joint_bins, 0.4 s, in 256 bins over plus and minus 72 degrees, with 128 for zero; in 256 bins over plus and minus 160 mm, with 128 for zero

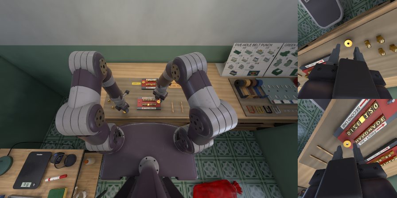R joints -19 12 51 94 0 22 -125, 371 -80 95, 0 0 -100, 58 81 0, 35. L joints 0 11 51 115 4 3 139, 298 190 68, 1 0 -100, 59 81 0, 44. Torso joints 736. Base. Head 0 62. Camera 6 0 793, 47 0 -88, 0 -100 0

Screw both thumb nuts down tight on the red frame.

128 133 130 125 128 124 128 96 130 129 139 118 132 126 123 121 128 128 128 128 128 128
